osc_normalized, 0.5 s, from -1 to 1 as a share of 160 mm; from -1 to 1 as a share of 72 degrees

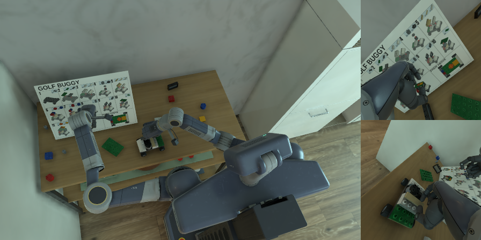R 416 259 55, 20 -1 -98, -3 100 -1, 4, tips 18 33 107, 18 59 108, 7 45 62, -10 42 56, -22 42 51. L 523 501 151, 0 0 -100, -99 12 0, 11, tips 17 -29 107, 18 -65 108, 6 -43 74, -10 -40 66, -22 -39 59. Base. Camera -117 363 1268, 43 -20 -88, -28 -96 9

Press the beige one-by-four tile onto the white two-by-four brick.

[0.060, -0.003, 0.008, -0.010, -0.006, 0.000, 1.00, 0.000, 0.000, 0.000, 0.000, 0.000, 0.000, 0.000, 0.000, 0.000, 0.000, 0.000, 0.000, 0.000, 0.000, 0.000, 0.000, 0.000, 0.000, 0.000, 0.000, 0.000, 0.77, 0.000, 0.000, 0.000, 0.000, 0.000, 0.000, 0.000, 0.000, 0.000, 0.000, 0.000, 0.000, 0.000, 0.000, 0.000, 0.000, 0.000, 0.000]
